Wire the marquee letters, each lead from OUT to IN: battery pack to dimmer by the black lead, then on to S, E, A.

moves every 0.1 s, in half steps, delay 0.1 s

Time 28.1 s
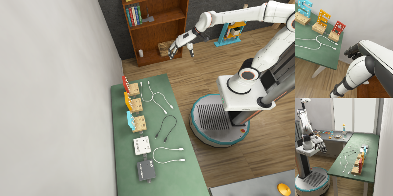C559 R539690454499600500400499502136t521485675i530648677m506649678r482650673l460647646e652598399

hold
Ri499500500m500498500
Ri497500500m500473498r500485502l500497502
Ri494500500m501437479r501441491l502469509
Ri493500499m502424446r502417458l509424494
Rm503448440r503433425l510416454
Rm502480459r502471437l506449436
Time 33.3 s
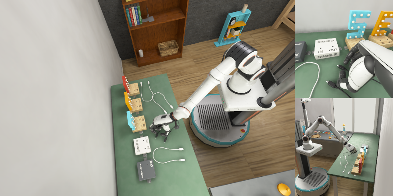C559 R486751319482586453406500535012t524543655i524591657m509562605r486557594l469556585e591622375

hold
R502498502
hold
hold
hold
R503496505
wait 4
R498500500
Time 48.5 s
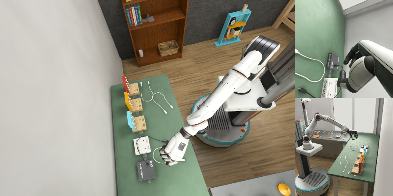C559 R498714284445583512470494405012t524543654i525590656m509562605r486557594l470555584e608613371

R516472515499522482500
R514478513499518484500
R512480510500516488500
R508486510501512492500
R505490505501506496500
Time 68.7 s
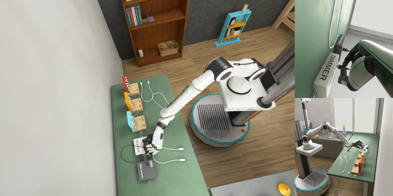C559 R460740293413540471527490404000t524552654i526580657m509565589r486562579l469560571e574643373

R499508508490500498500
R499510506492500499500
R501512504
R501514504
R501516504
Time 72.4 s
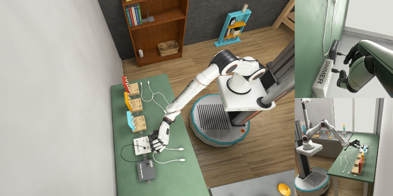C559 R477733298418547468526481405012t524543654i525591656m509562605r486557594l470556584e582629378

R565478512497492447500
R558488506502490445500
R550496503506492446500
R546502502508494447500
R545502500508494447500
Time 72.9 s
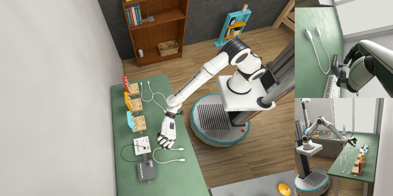C559 R492732299447577464522471407012t524543654i525591656m509562605r486557594l470556584e587622382

R543504500510494447500
R541508497514494446500
R544512494518494446500
R544512494520496447500
R542514493522498447500
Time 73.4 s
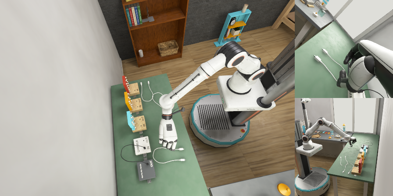C559 R506736299493596473513474404012t524543654i525591656m509562605r486557594l470556584e582629379

R542518491524498445500
R543524489526500448500
R536528490525502454500
R532530492522504459500
R526534491518504469500
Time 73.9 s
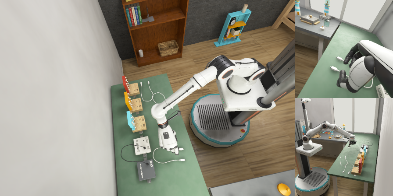C559 R520743297541591496504494400012t524543654i525591656m509562605r486557594l470556584e573646371

R518534491512504478500
R509530494506504489500
R505526497
R503516496
R500510498
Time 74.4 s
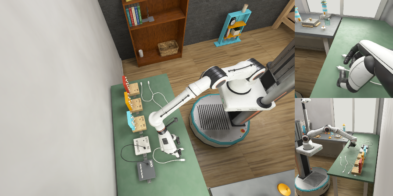C559 R523750296550586501502500400012t524543654i525591656m509562605r486557594l470556584e570655368

hold
hold
hold
R502498500
R504500499
R507502497498498500500
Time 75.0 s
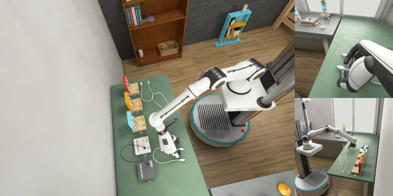C559 R523751295550587501502500400012t524543654i525591656m509562605r486557594l470556584e570655368

R509502497
R507502497
R507500497
R506502499500498502500
R504504499
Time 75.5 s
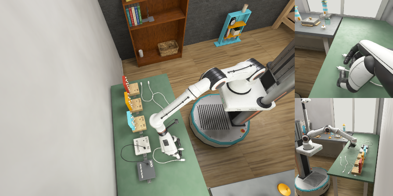C559 R524753294550587501503499400012t524543654i525591656m509562605r486557594l470556584e570655367

R502504498500500500500
R502504498
R502506498
R502506498
R502506500
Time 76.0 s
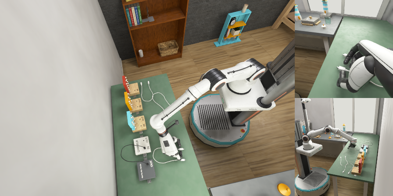C559 R524755293550587501503499400012t524543654i525591656m509562605r486557594l470556584e570657367

R502506502
R502506502
R500508502
R500506502
R502506502
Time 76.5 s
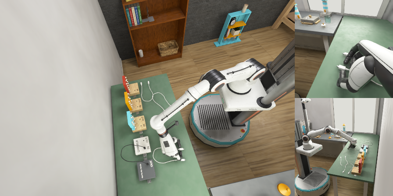C559 R524757293550587501503499400012t525543654i525591656m509562605r486557594l470556584e569658367

R502498502t500499501
Rt499499501i499499501
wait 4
R504500503
Rt500503500i501497500
Rt500505500i501495500
Ri501495500
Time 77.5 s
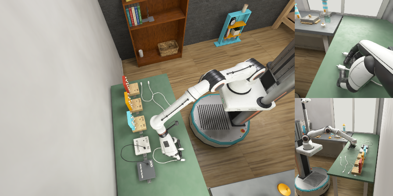C559 R524757293550587501503499400008t525545655i525588657m509562605r486557594l470556584e570658367

Ri500495500
Rt499502500i500495500
Rt499502500i500495500
Rt499503500i500495500
Rt500504500i501495500
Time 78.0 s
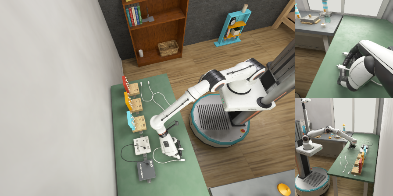C559 R524757293550587501503499400001t525549655i526581657m509562605r486557594l470556584e570658367

Rt499500500i500499500
Rt500501499i500497498m500500499r500500499
Rt500504497i501495496m500500496r500500496l500501497
Rt501507497i502493496m500499495l501501496
Rt501504498i501496498m500500495r500500496
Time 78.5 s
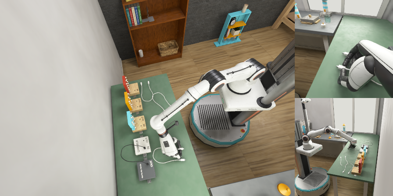C559 R524757293550587501503499400000t525550654i526579656m509562602r486557590l470556581e570658367

Rt500502500i500498500m500500495r500500496l501501497
Rm500500496r500500496l500501497
Ri500498499m500500496r500501496l500501497
Rm500501496r500501496l500501497
Ri500497498r499501497
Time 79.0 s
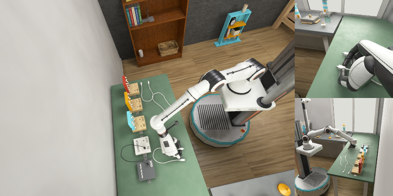C559 R524757293550587501503499400000t525550654i526580657m509562594r486558584l470558576e570658367

R502494500t501505498i501494497m500501498r499502498l500500498
R502488500t501507497i502492496m500501498r499502498l500500498
R502478502500500502500t501509497i502491496m500501497r500502498l500501498
R497470504497498506500r500501497l500501498
R487460506494494513500m500500498r500501498
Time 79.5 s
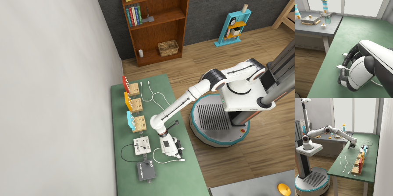C559 R524753293548588501504499400000t525551654i527579657m509564590r486560581l469559573e570655367

R478454510490492521500
R463448516484490532500t501509496i501491495
R451450522481490539500t501508497i501492496
R440452526478490545500
R433458531477492549500r500501499
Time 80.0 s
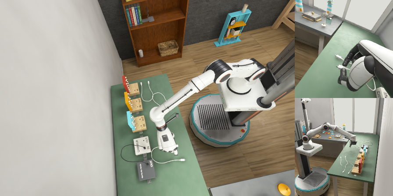C559 R511741296519598489515486402000t525551654i526579657m509563589r486561580l469559573e574642373

R427462532479492551500t502509496i502491495
R425468533479492551500
R425472533480494553500
R425476535480496555500t501511495i501489494
R423480531482496556500t502513494i502487493
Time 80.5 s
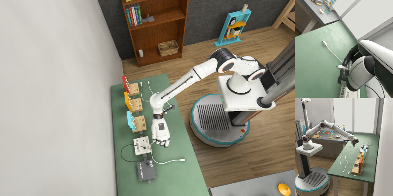C559 R487733304473591470530478407000t525551654i526579657m509563589r486561580l469559572e577633382

R424486527484496556500t502511495i502489494m500501499
R429488520488496555500t502513494i503487493
R434492515488498553500t502515493i502486492
R442500506491500547500t502517493i502484491
R451506499494500542500t503518491i504482489
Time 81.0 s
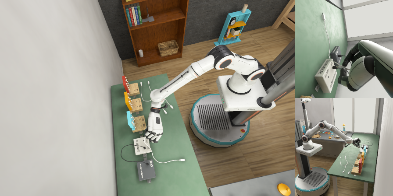C559 R466729308436565459541485410000t524551654i526579657m509564588r486561580l469559572e575635386

R463508493496500534500
R471510493497500528500i504482489
R483516495498500520500
R494516497500500510500
R502514498t503517492i504484490
